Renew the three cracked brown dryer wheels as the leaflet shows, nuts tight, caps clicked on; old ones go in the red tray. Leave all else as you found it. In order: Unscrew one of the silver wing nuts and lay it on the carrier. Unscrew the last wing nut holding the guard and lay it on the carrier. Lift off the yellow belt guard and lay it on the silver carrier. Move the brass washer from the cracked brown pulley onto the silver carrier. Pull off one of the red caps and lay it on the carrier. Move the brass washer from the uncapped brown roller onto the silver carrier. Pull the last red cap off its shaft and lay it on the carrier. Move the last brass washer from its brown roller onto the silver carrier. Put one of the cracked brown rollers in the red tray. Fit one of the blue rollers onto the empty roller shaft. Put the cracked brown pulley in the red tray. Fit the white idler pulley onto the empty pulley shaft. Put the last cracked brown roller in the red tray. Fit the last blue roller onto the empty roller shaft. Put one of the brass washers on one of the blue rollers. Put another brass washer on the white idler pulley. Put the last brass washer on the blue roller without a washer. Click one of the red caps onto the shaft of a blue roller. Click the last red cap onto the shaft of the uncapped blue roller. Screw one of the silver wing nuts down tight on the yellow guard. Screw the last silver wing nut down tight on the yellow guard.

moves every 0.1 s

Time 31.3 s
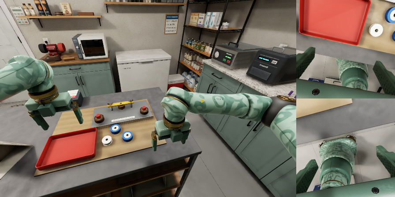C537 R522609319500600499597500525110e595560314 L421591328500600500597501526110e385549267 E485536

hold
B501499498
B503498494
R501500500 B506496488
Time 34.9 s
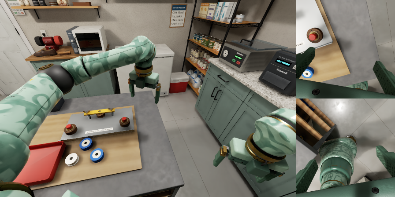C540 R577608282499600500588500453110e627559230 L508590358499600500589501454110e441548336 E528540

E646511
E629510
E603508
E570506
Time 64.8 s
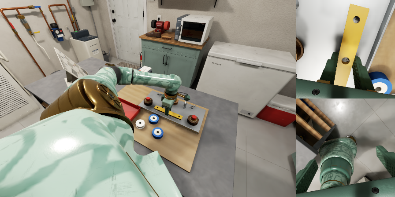C543 R593607228499600500544500410110e603558156 L531640369500600500449500414027e462567358 E564542

L500506500
L500504500500500500511
hold
hold
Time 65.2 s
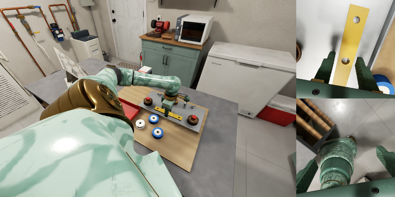C543 R593607228499600500544500410110e603558156 L531642369500600500449500414038e463568358 E564542

hold
L499497500
L500486502
L503474506500501499503
L509469515
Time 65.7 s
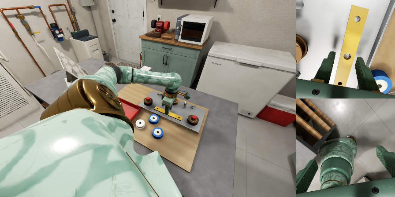C543 R593607228499600500544500410110e603558156 L532636371500600500448500414041e462566358 E564542

L515471524500500500500
L520480532
L522489535
L519498531
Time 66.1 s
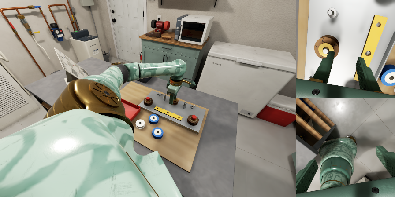C543 R593607228499600500544500410110e603558156 L540627384500600499448499414041e472567359 E564542

L515504524
L508504513
hold
hold
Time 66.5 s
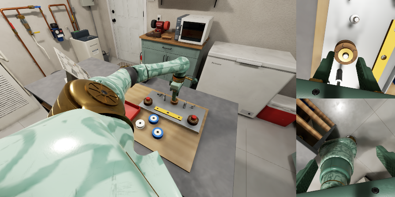C543 R593607228499600500544500410110e603558156 L544628390500600499449499414041e479569358 E564542

hold
L500506500
L500512500
L499511500
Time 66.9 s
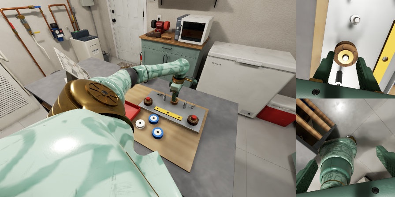C543 R593607228499600500544500410110e603558156 L544631390500600500448500414041e479571358 E564542

L499507500
L500504500
L500501500
hold
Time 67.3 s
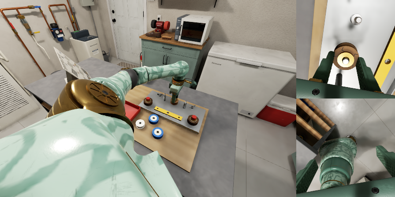C543 R593607228499600500544500410110e603558156 L544633391500600500449500414041e480571358 E564542

L500500500500500500460
L500500500500500500460
L500499500500500500471
hold
L499498499
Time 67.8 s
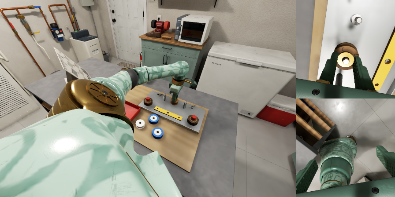C543 R593607228499600500544500410110e603558156 L544633391500600500449500414028e480571358 E564542

L499488499
L500479497
L504481483
L507490468
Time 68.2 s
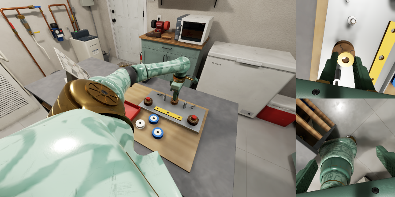C543 R593607228499600500544500410110e603558156 L545627387500600500449500414028e478569359 E564542

L508509466
L507527472
L504533482
L501529492
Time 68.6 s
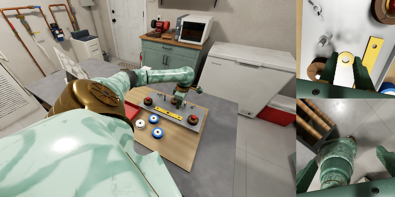C543 R593607228499600500544500410110e603558156 L547635376500600500449500414028e478573357 E564542

L500517497
L500505499
hold
hold
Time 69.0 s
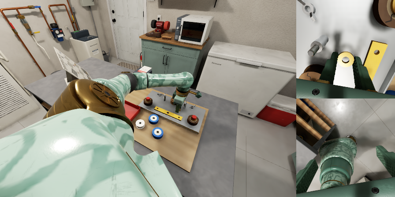C543 R593607228499600500544500410110e603558156 L548640375500600500449500414028e478575356 E564542

L500503500
L500506500
L500505500
L500503500501500500512
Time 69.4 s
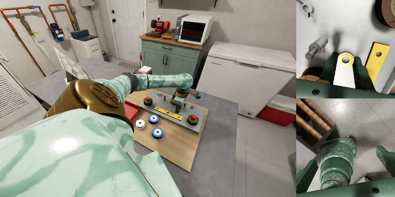C543 R593607228499600500544500410110e603558156 L548642375500600500449500414031e479576356 E564542

hold
L499500500500500500500
hold
L500498499
L501484497
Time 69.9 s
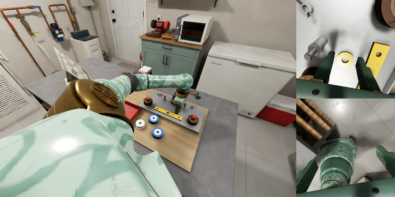C543 R593607228499600500544500410110e603558156 L547642375500600500449500414040e479576356 E564542

L504469494500500500497
L510463485
L517466474
L523476465
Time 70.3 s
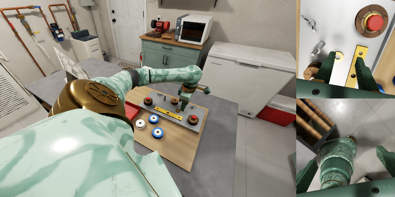C543 R593607228499600500544500410110e603558156 L553626367500600501449501414037e481571358 E564542

L526487461
L524497465
L519503472500500500497
L510503484
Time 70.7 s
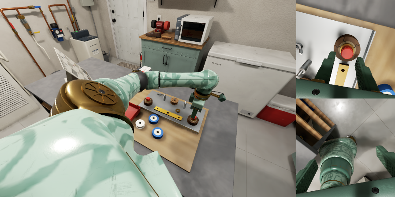C543 R593607228499600500544500410110e603558156 L563626353500600501449500414034e490573356 E564542

L503500495500501500497
hold
hold
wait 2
L500507500
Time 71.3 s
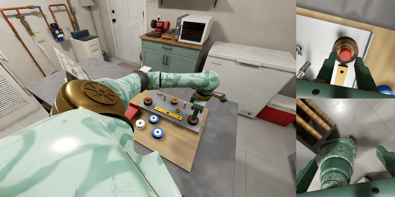C543 R593607228499600500544500410110e603558156 L563626352500600501448500415034e491573355 E564542

L500513500499499500500
L500512500
L500508500
L500505500
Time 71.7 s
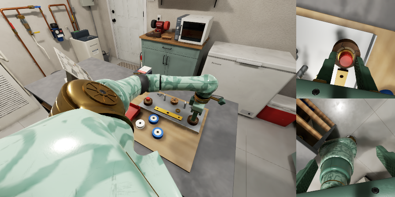C543 R593607228499600500544500410110e603558156 L563631353500600500449500414034e491576354 E564542

hold
hold
L499499499500500500465
hold
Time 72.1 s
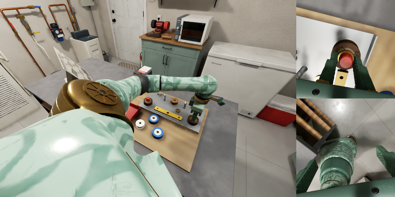C543 R593607228499600500544500410110e603558156 L563631353500600500449500414023e491576354 E564542

hold
hold
L499496500
L499477500
L499457500
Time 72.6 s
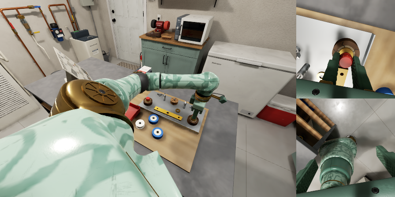C543 R593607228499600500544500410110e602558156 L563625353500600500449500414023e491574355 E564542

L499467499
L500489499500500500500
hold
hold
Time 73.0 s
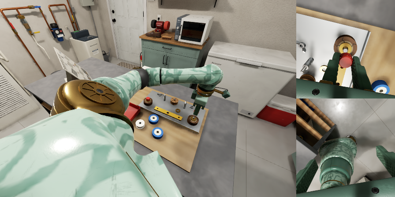C543 R593608228499600500544500410110e602558156 L563620352500600500449500414023e491570356 E564542

L505501512
L511504523
L514513528
L514523529
